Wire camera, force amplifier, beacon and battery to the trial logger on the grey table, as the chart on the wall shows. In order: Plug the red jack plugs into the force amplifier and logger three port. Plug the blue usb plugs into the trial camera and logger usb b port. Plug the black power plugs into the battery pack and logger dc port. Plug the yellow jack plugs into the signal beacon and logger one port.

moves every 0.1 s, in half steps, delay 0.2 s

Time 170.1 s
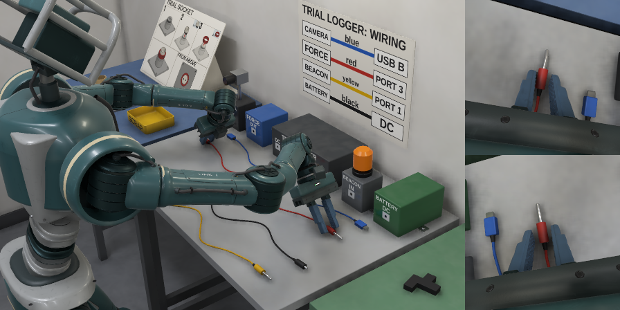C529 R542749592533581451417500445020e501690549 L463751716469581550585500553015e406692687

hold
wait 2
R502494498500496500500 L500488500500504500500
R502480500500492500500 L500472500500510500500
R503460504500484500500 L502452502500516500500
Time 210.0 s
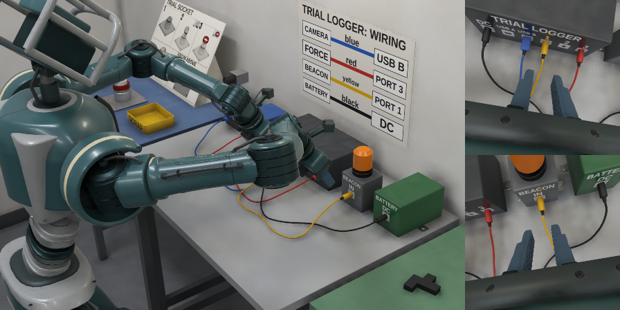C529 R540722606546584529554499416026e506655518 L513724647547583529552501414027e427661674

L496498499500500500500
hold
hold
hold
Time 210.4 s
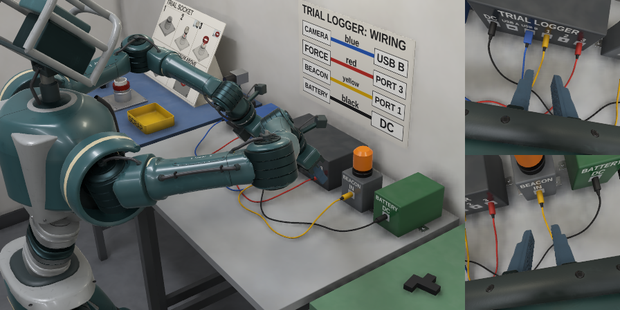C529 R536719604546584529554499416026e505654515 L509720645547583529552501415027e426659675

hold
L502500498
hold
L502500498
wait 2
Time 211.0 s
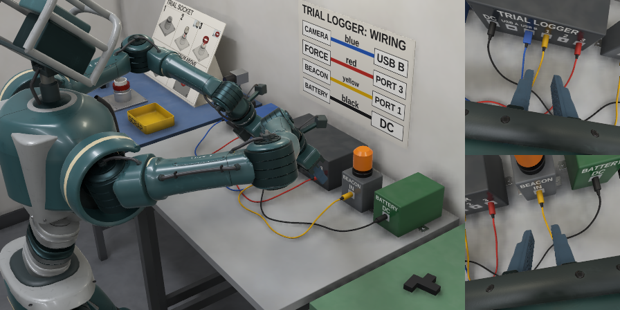C529 R536719604546584529554499416026e505654515 L510720645547583529552501414027e426659675

hold
hold
hold
hold
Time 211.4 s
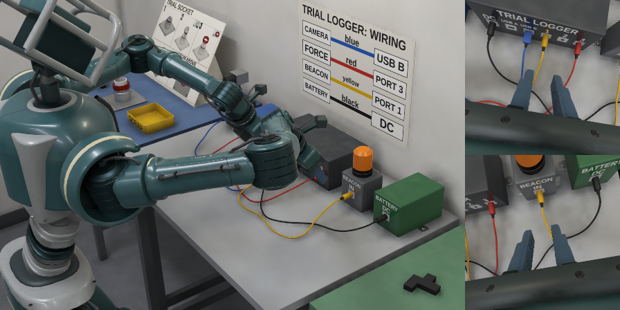C529 R536719604546584529554499416026e505654515 L510721644547583529552501414027e426659675

hold
hold
hold
